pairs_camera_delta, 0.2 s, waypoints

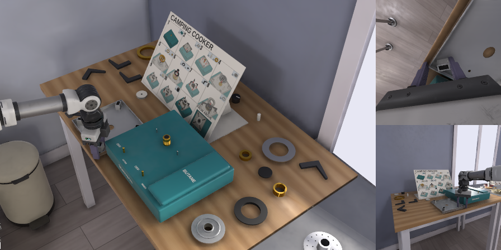R -294 80 1461, 1 72 70, 18 -69 70, 49. Base. Camera 1089, -1 -72 -70

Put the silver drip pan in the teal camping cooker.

position x=+0 y=-4 z=-3 grip=-10
